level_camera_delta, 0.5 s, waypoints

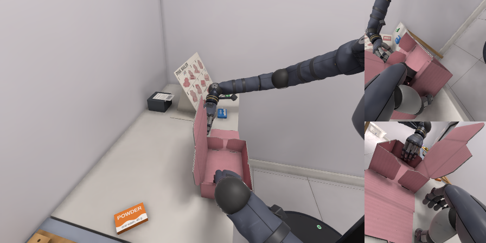R 104 515 673, -15 91 -40, -35 -42 -84, 52, tips 12 16 124, 21 83 125, 4 83 125, -12 84 122, -28 86 109. L 119 517 327, -13 98 13, -40 7 -91, 4, tips 17 -41 123, 21 -60 126, 4 -58 125, -12 -56 121, -27 -58 109. Base. Camera 543, -2 56 83, 100 4 0

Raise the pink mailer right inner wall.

R524503499499507499511t508488501i500500499m500500500r500500500l500499500 L500502500500500500496t498485494i499512496m500506497r499501500l500500500 B500500500
